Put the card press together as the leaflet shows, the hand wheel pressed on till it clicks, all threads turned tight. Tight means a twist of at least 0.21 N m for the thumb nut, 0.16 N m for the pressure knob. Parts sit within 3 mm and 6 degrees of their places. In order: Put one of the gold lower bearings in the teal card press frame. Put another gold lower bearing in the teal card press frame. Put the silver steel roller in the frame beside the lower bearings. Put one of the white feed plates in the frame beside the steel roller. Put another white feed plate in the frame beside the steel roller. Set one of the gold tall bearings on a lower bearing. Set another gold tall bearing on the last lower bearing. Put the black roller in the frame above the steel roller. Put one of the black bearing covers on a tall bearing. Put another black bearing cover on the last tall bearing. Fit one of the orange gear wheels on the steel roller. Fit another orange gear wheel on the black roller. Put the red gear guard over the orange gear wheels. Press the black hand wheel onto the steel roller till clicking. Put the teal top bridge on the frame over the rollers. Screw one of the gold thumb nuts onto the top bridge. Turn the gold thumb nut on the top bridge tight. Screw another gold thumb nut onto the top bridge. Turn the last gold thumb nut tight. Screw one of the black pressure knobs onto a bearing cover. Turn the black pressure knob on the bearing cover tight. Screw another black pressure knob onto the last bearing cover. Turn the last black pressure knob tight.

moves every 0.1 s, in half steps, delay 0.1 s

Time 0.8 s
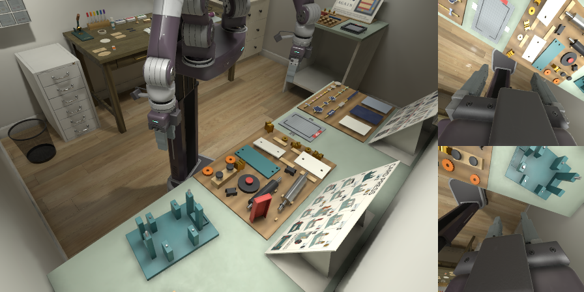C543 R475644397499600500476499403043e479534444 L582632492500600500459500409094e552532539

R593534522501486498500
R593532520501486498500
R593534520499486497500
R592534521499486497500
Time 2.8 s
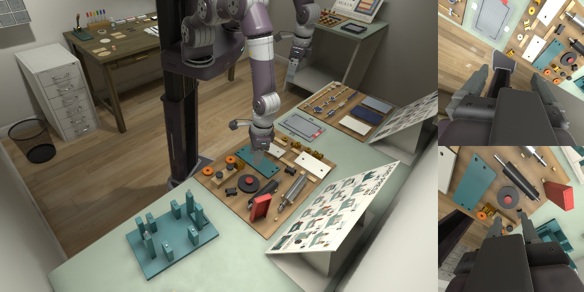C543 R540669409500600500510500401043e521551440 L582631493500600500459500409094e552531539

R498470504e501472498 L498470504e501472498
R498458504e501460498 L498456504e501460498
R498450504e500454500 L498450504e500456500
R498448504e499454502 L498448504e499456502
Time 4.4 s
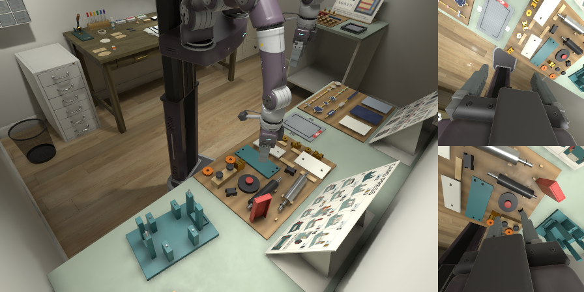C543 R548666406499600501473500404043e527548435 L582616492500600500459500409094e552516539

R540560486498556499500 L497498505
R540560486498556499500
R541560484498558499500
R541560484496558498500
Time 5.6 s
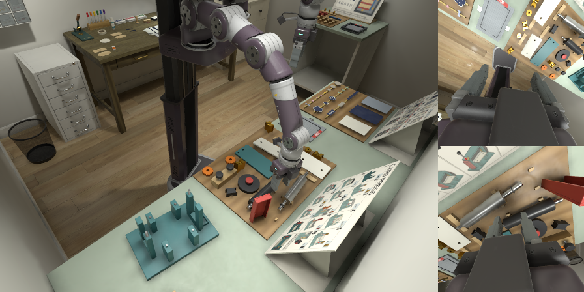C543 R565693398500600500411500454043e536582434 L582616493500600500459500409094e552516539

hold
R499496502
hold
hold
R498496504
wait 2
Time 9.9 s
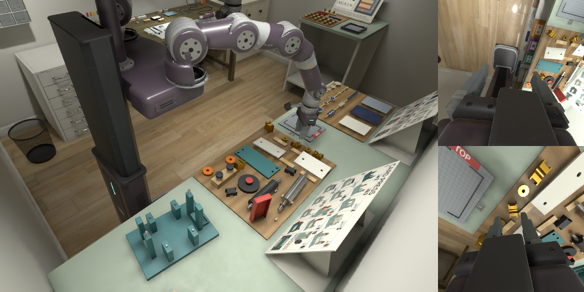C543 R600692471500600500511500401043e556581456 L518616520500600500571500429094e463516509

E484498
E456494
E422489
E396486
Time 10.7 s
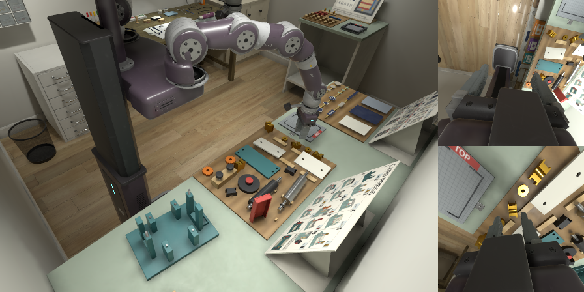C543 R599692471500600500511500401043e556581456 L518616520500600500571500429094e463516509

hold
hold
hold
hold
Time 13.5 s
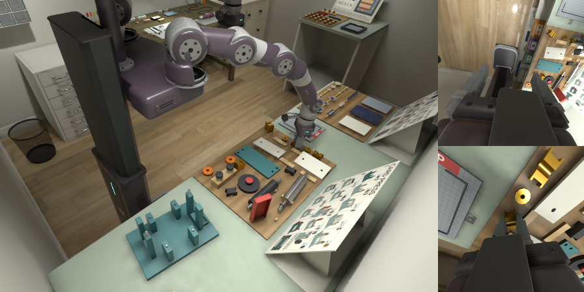C543 R599706469500600500502500400023e554598455 L518616520500600500571500429094e463516509

R467430475500508497500
R443436448497512502500
R424456432498518504500
R416466427500520503500
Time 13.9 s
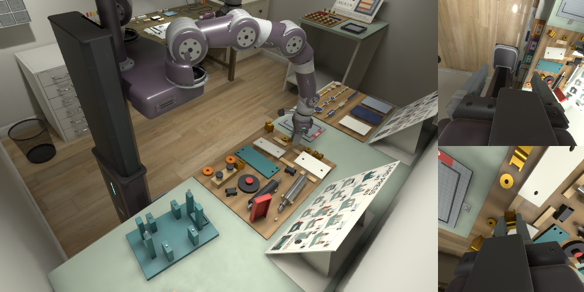C543 R588695460501600500493500400023e556575451 L517616520500600500571500429094e463516509

R418470426498520501500
R419472428498520501500
R417470429500520503500
R416470427500520503500
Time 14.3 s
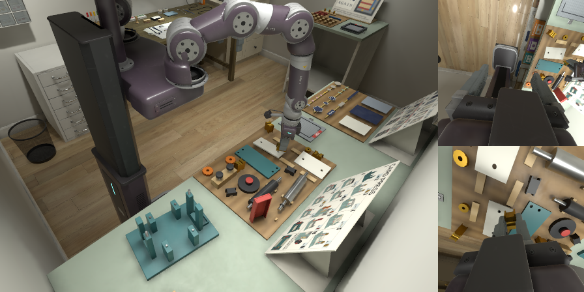C543 R569688442501600500476500403023e555562441 L518616520500600500571500429094e464516509

R416470427498522501500
R415470426500522500500
R415470426500520500500
R418472426500520503500e488474425 Le502502499
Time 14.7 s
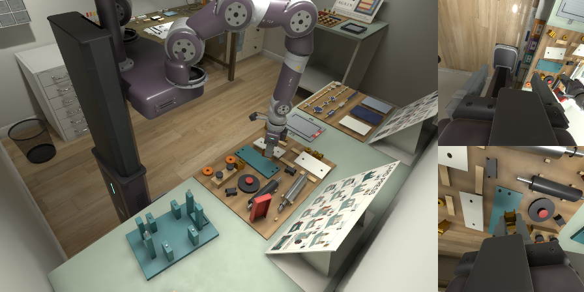C543 R551682426501600501461501408023e552554427 L517616520500600500571500429094e464516509

R419470428498520501500
R417470429498520501500
R416472427498522501500
R416472427498522501500
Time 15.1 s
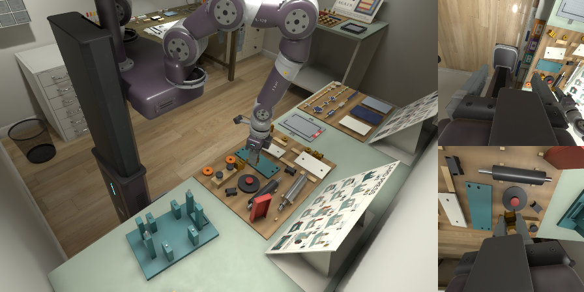C543 R536676412501600501448501414023e545549407 L518616520500600500571500429094e464516509

R416470427498520501500
R414470429498520501500
R416470427498520501500
R416470427498520504500
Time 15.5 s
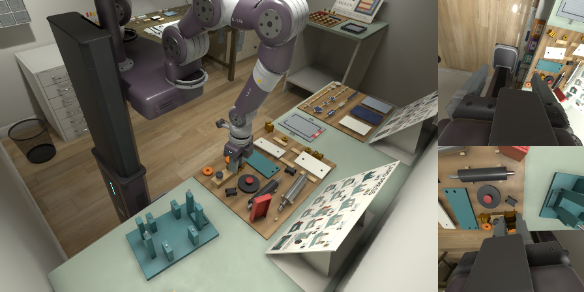C543 R516669394502600501434502425023e527544385 L517616520500600500571500429094e464516509

R417470429498520504500
R417470429498522501500
R417470429498522501500
R418470431500520503500
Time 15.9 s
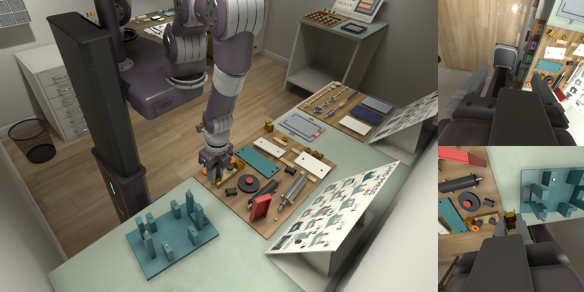C543 R501664380501600500424501434023e502536373 L517616520500600500571500429094e464516509

R422476433500520503500
R447510454500514503500
R473538475
R492530489498502501500
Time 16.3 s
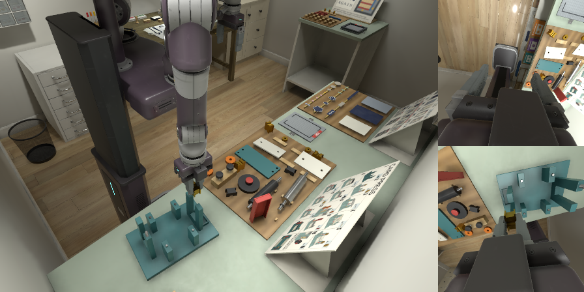C543 R489666369500600501418501442023e489538368 L517615520500600500571500429094e464516509

R499508498
hold
hold
R497498502
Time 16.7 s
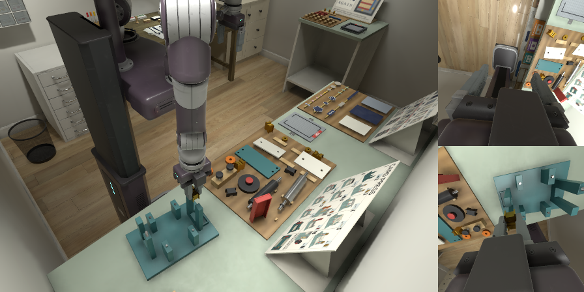C543 R489667369500600500418500443023e488539367 L517616520500600500571500429094e464516509

hold
R500500500
R501500502
R500500503
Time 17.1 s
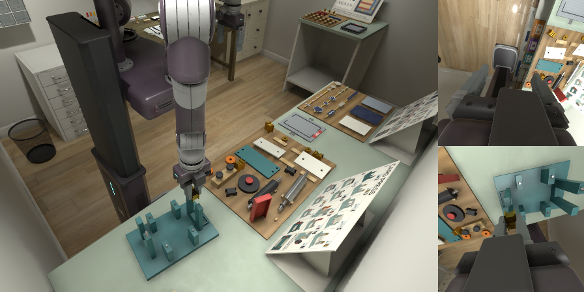C543 R489667369500600500418500443023e489539367 L517616519500600500571500429094e464516509

hold
hold
R502516503
R505532504
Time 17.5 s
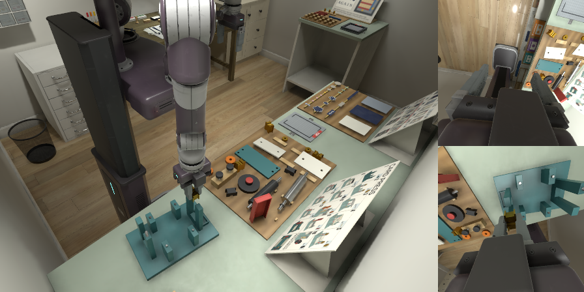C543 R489669369500600500418500443023e489541366 L517616520500600500571500429094e464516509

R504524502
hold
hold
hold
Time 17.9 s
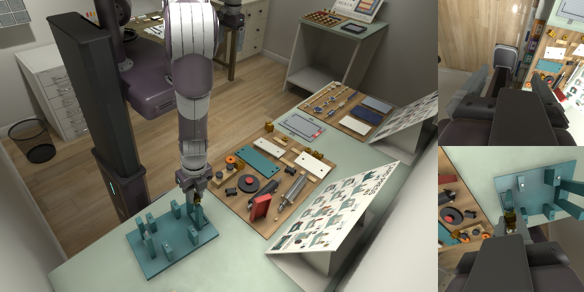C543 R490672369500600500418500443023e490545365 L517616519500600500571500429094e464516509

hold
hold
hold
R501496502
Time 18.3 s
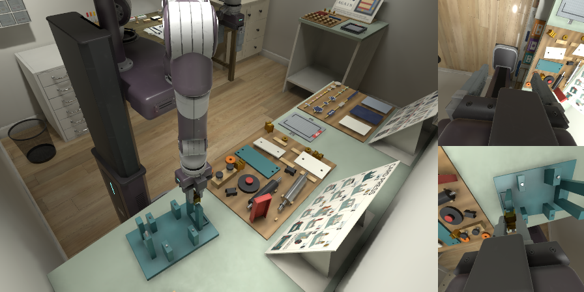C543 R490672369500600500418500443023e490545365 L517616520500600500571500429094e464516509

hold
hold
hold
R498500501
R498504501
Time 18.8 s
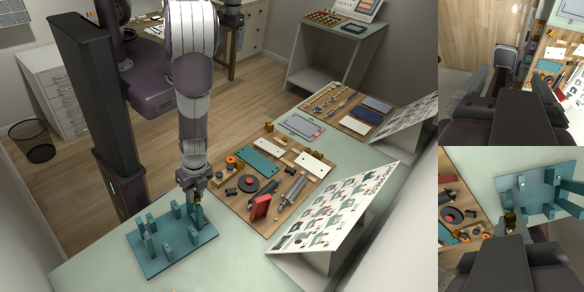C543 R490672369500600500418500443023e490545365 L517616520500600500571500429094e464516509

R497506502
R497506502
R500506503
R500508503
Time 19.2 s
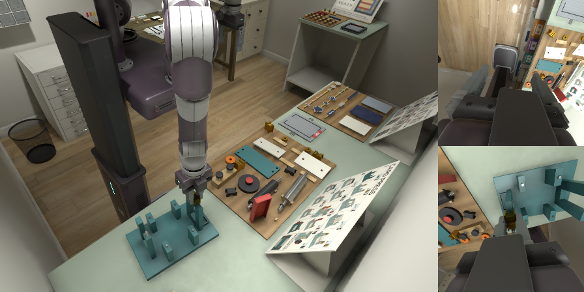C543 R490674369500600500418500443023e490546364 L517616520500600500571500429094e464516509

hold
R498500501
hold
hold
R498526501
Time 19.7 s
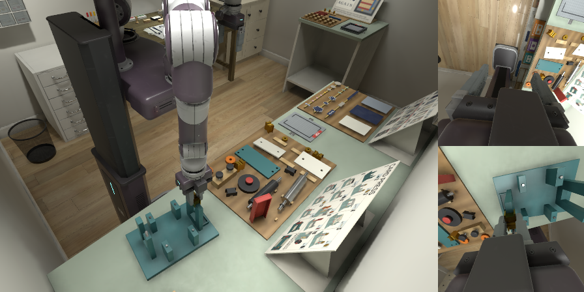C543 R490675369500600500418500443023e490547364 L517616520500600500571500429094e464516509

R500554500
R500560500498500501500
R498558501
R498552501
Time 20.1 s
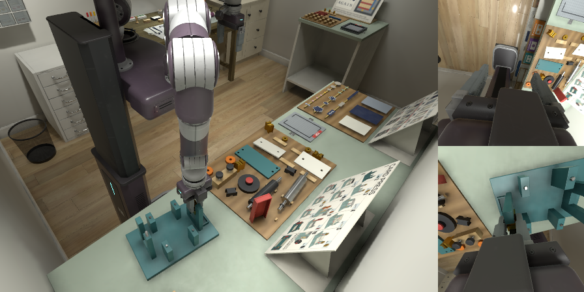C543 R490688369500600500418500443023e491561360 L517616519500600500571500429094e464516509

R500544500
R500532500
R500522500
R498512501
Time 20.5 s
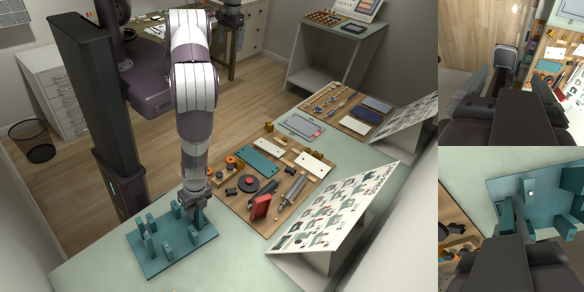C543 R490696369499600500418500443023e491570359 L517616520500600500571500429094e464516509

hold
hold
hold
R500498500500500500510
hold
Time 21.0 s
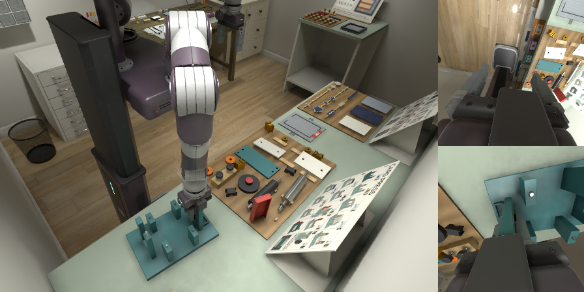C543 R490697369499600500418499443031e491570359 L517616520500600500571500429094e464516509

hold
hold
R498476504
R498436504
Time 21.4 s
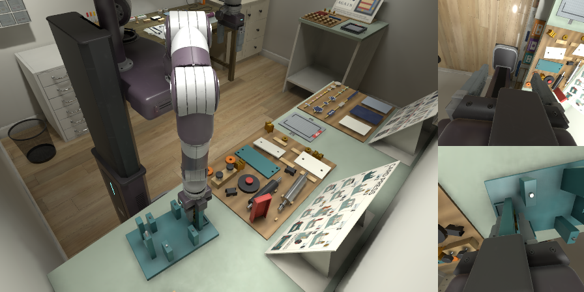C543 R490695369499600500418499443033e491568359 L517616519500600500571500429094e464516509

R500406503
R498396504
R506398508e505398528 Le502502499
R522404516
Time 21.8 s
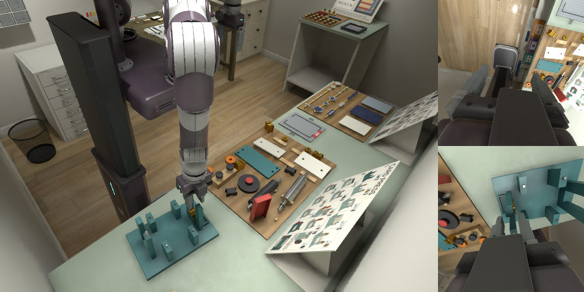C543 R490673370500600499418499443033e491546364 L517616520500600500571500429094e464516509

R545434532503498500504
R570476546
R585504553500496500500
R588518557
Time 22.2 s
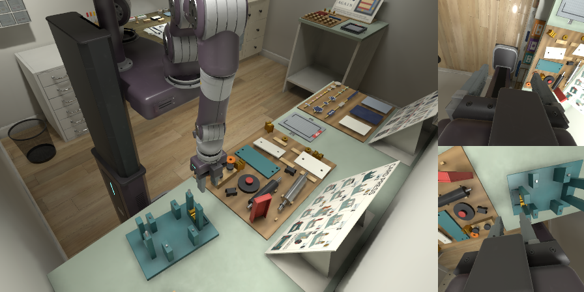C543 R507667379498600499419498441037e507538373 L517616519500600500571500429094e464516509

R588522557500496497500
R585520557
R584520555502496499500
R586522554502494499500
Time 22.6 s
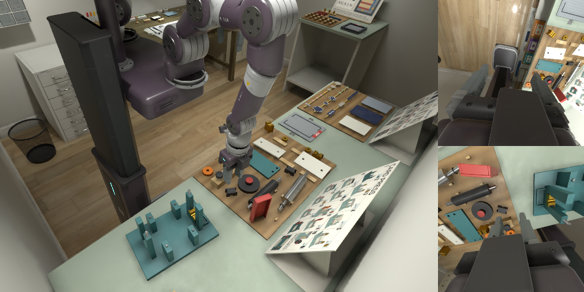C543 R524671390498600499421498439037e529544386 L517616520500600500571500429094e463516509

R587522556
R587522556502496496500
R587520553
R587520553502496499500
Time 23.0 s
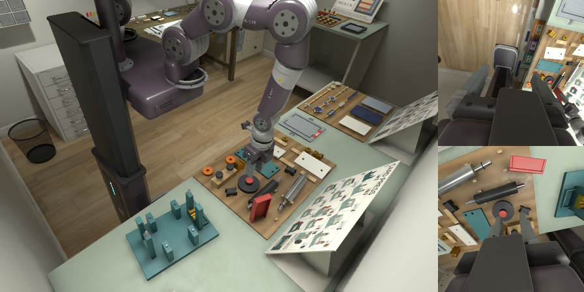C543 R544676402499600500422499437037e544548402 L518616520500600500571500429094e463516509

R586520554502496499500
R586520554500496497500
R585520553500496497500
R587520553499496498500
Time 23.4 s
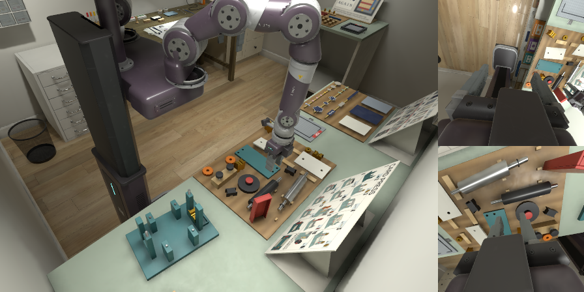C543 R563682414499600500424500435037e552554416 L518616520500600500571500429094e463516509

R588520555499496498500
R588520555502496499500
R587520556502496499500
R587520556500496497500
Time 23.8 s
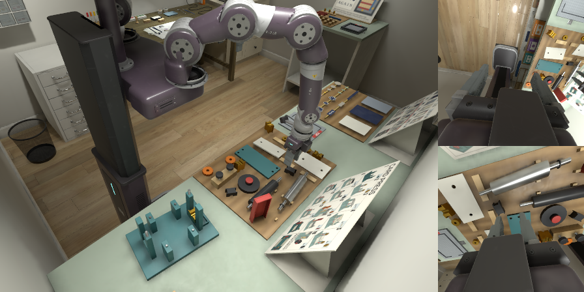C543 R585687427499600499427499432037e557564427 L518616520500600500571500429094e463516509

R587520556500496497500
R584520555502496499500
R579518552502496499500
R565514542502496496500
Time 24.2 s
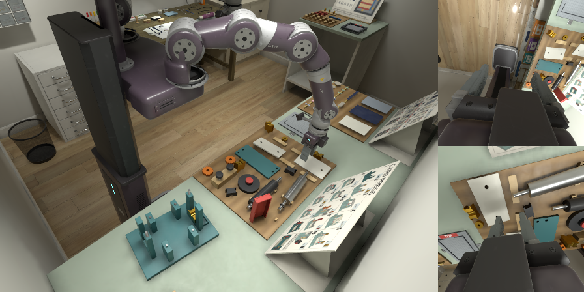C543 R602692437498600499428498430037e559578436 L518616520500600500571500429094e463516509

R544510527
R517504513
hold
hold
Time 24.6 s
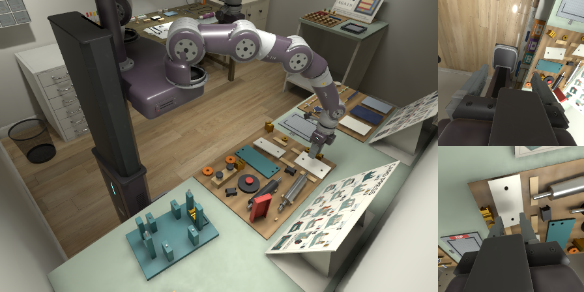C543 R608693441500600500429500430037e559585438 L518616520500600500571500429094e463516509

hold
R499496498500500500500
B501500500
R497498500 B509500500
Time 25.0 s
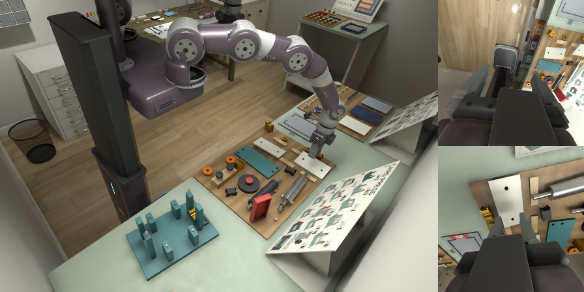C543 R608693441500600500429500430037e559585437 L518616520500600500571500429094e463516509

B522500499
B533501498
B537501498
B533501498
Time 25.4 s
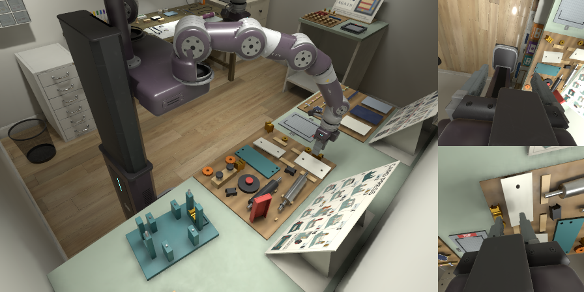C543 R617693449500600500429500430037e568585446 L527616529500600500570500429094e473516518

B521500499
R490492493
hold
hold
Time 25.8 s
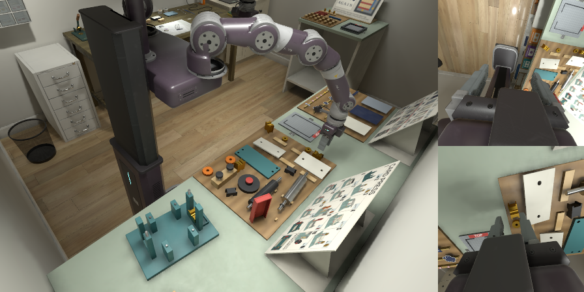C543 R620693452500600500429500430037e572584449 L530615531501600500570500429094e476515521

hold
hold
hold
hold
